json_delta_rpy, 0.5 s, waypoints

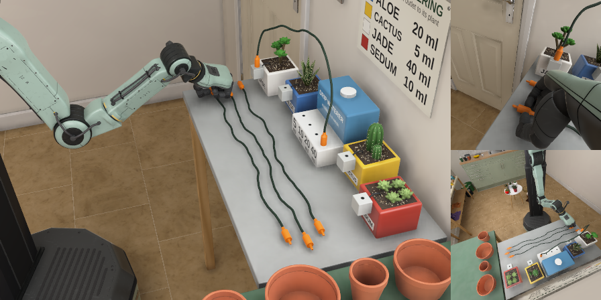R 580 291 1, -15 38 -91, 92 40 2, 5, tips 22 38 129, 24 72 130, 8 53 90, -13 48 79. Camera 792 -1160 907, -10 79 -61, 99 9 -5

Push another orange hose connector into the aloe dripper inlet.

{"arm": {"position": {"x": -0.7, "y": 0.0, "z": -5.7}, "rotation": {"roll": -0.1, "pitch": 1.1, "yaw": 0.0}, "grip": 0.00, "thumb": {"thumb_x": 0.5, "thumb_y": 7.2, "thumb_z": -3.1}, "index": {"index_x": 1.1, "index_y": -8.3, "index_z": -3.0}, "middle": {"middle_x": 0.0, "middle_y": -0.5, "middle_z": -2.5}, "ring": {"ring_x": 0.0, "ring_y": 0.0, "ring_z": -2.0}}}
